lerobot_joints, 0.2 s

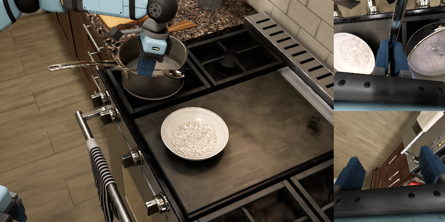R joints 105 9 -83 92 -75 98 -95, 507 63 342, 0 0 -100, 0 100 0, 94. L joints 89 77 -81 82 107 -105 36, 530 628 234, -16 -28 -94, -47 86 -18, 8. Torso joints 293. Camera 831 -100 922, -21 65 -73, 95 33 2
{"right_j1.pos": 105.0, "right_j2.pos": 8.7, "right_j3.pos": -83.2, "right_j4.pos": 91.7, "right_j5.pos": -74.8, "right_j6.pos": 98.4, "right_j7.pos": -95.0, "right_grip.pos": 100, "left_j1.pos": 89.2, "left_j2.pos": 77.4, "left_j3.pos": -81.2, "left_j4.pos": 82.3, "left_j5.pos": 106.7, "left_j6.pos": -105.5, "left_j7.pos": 35.8, "left_grip.pos": 9, "t1.pos": 293.3}

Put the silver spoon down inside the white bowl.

{"right_j1.pos": 105.0, "right_j2.pos": 8.7, "right_j3.pos": -83.2, "right_j4.pos": 91.7, "right_j5.pos": -74.8, "right_j6.pos": 98.4, "right_j7.pos": -95.0, "right_grip.pos": 100, "left_j1.pos": 91.3, "left_j2.pos": 73.9, "left_j3.pos": -83.9, "left_j4.pos": 80.0, "left_j5.pos": 102.4, "left_j6.pos": -109.9, "left_j7.pos": 22.3, "left_grip.pos": 0, "t1.pos": 293.3}
